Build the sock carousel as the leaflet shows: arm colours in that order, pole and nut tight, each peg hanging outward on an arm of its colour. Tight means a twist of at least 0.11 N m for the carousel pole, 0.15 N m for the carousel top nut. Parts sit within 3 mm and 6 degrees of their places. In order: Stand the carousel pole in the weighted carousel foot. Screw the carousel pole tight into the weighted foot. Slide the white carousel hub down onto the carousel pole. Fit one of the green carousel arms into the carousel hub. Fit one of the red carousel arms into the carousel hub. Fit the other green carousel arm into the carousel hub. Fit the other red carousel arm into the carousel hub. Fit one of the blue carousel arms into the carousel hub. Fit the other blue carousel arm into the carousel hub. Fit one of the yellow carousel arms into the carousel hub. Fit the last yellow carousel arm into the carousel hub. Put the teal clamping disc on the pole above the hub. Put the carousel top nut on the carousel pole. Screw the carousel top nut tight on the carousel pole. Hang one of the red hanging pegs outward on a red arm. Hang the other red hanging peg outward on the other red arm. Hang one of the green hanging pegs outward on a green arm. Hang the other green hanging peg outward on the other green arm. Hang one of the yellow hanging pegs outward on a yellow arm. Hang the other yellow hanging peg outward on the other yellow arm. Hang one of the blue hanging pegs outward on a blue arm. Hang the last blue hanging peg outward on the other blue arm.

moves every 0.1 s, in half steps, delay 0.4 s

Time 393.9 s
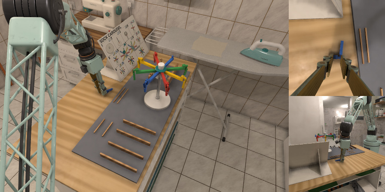C546 R440715469519598494573482435027e430558382

hold
hold
hold
R493470502498492496504
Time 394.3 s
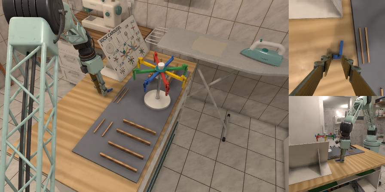C546 R440715469519598494574482435040e430558382

R487442500496482492500
R485446496493468487500
R492478497489456481500
R495500494486446476500
R495502491485440473500
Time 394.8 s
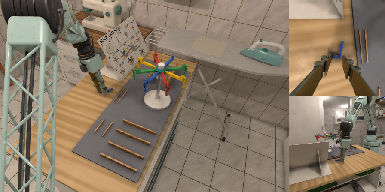C546 R440713469520598494575481437040e429558381

R493502492482440471500
R494502495480440470500
R493502492479440471500
R496502489478442470500
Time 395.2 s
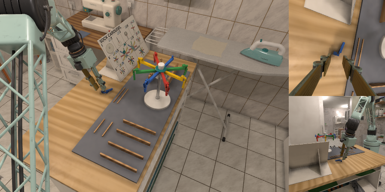C546 R438706468533594495588468464044e422555378

R495504491476442469500
R493504492473442469500
R495502494473444469500
R492502494473446469500
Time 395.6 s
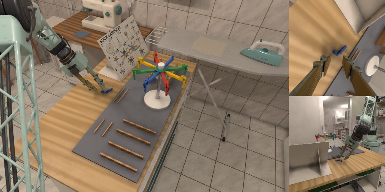C546 R437706467551586502585449511044e412556377

R493502492472446468500
R495502491470446470500
R496502492470448470500
R493502492469450468500
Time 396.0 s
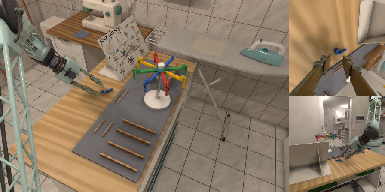C546 R436707465565575513558440554044e403557376

R492502494470450467500
R492502494470450467500
R493502492469450468500
R495502491467452467500
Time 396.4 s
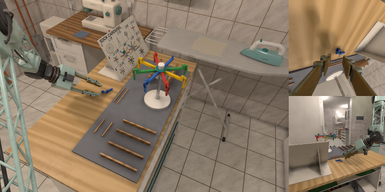C546 R434707463573563526516447583044e396558375

R493502492467452467500
R491504493467452467500
R493504492472456468500
R496504495475460473500
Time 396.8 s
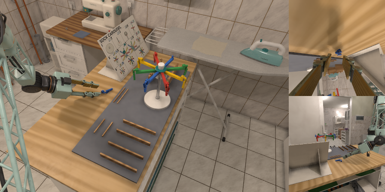C546 R433707461574552543466473590044e391559374

R508512506480470480500
R519516517489482489500
R515516517495492494500
hold
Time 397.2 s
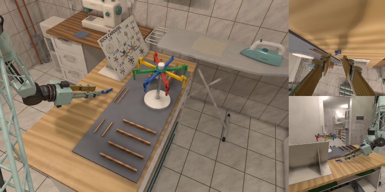C546 R431708460568546557433506574044e389559373

hold
hold
hold
hold
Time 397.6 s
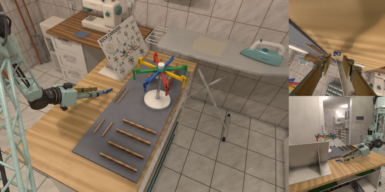C546 R434711462565545562426517565044e392561376

R513508513
R526518525
R531522529
R521514522
R513508510
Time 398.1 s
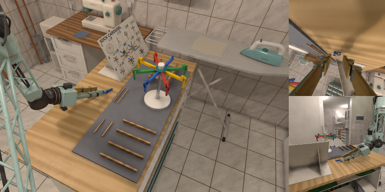C546 R434711463565545562426517565044e392561376

hold
hold
hold
R499500502500500500460
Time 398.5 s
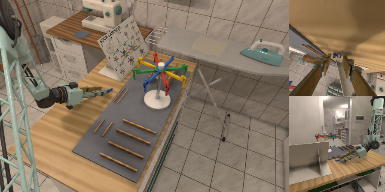C546 R439714468565545561426517565044e396565380

R499500502500500500460
R500500500500500500460
R500500500500500500469
R500500500
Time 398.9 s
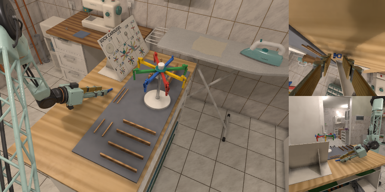C546 R440715468565545562426517565044e396565381

hold
hold
hold
R510466503504506505500
R522436507508514509500
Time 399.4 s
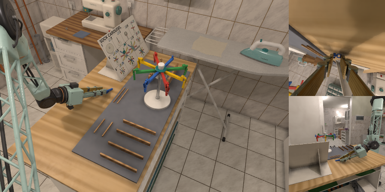C546 R439715468565545562426517565027e396565381

R539436512517528518500
R550456521524538524500
R555462527532546524500
R549456528538546527500
R546454528542546527500
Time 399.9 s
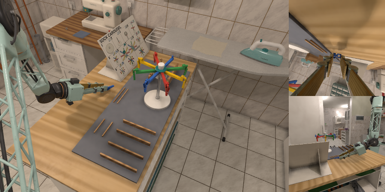C546 R443706469567545559430510571027e398560377

R544452529543546526500
R541452529544544524500
R541452529546544523500
R540452531546544523500
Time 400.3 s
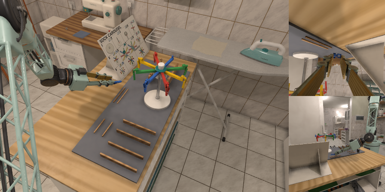C546 R454697475575548546460478589027e405556376

R540452531546542523500
R541454529547542521500
R542454527547542521500
R542454527547544521500
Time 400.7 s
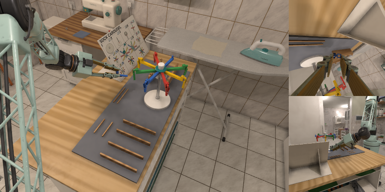C546 R463686481579550535499444583027e411555376

R545454527548544520500
R546456525547544518500
R549458525545544517500
R552458525547544518500
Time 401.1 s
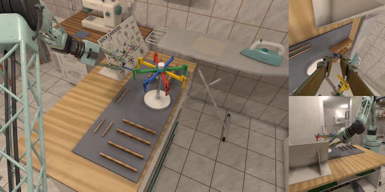C546 R472676487580554525535423553027e417554377

R553460523545544517500
R555462520545546517500
R558462520545546517500
R562462518543548516500
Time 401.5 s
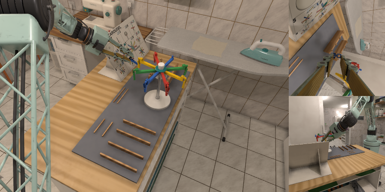C546 R482667493579559517559420508027e424555378

R563464516542548517500
R565468515541550516500
R567466511541550516500
R569470508541550516500
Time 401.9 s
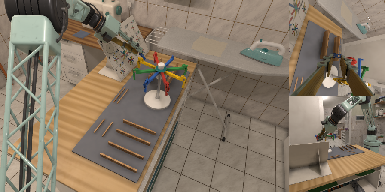C546 R494658497574566509564434460027e433556380

R572472502539552515500
R571476499536554515500
R572478495533554516500
R573482488531556516500
